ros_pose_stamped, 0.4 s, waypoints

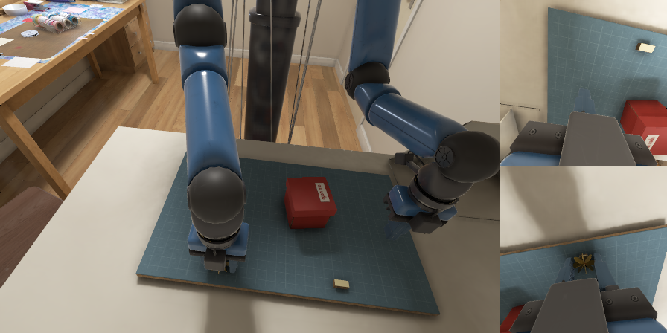R 657 -39 44, 0 0 -100, 2 -100 0, 39. L 557 307 81, 0 0 -100, 1 -100 0, 0. Base. Camera 849 10 537, -68 -3 -73, -12 99 6
right_pose: {position: {x: 0.6571, y: -0.0395, z: 0.0443}, orientation: {x: 1.000, y: 0.010, z: 0.001, w: 0.000}}
right_gripper: {position: 0.0394}
left_pose: {position: {x: 0.5571, y: 0.3065, z: 0.0815}, orientation: {x: 1.000, y: 0.006, z: -0.002, w: 0.002}}
left_gripper: {position: 0.0000}
base: {forward: 0.0000, left: 0.0000, turn_left: 0.000}

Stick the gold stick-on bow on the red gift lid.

right_pose: {position: {x: 0.6564, y: -0.0396, z: 0.0439}, orientation: {x: 1.000, y: 0.009, z: 0.001, w: 0.000}}
right_gripper: {position: 0.0284}
left_pose: {position: {x: 0.5570, y: 0.3065, z: 0.0814}, orientation: {x: 1.000, y: 0.006, z: -0.002, w: 0.002}}
base: {forward: 0.0002, left: -0.0001, turn_left: 0.000}
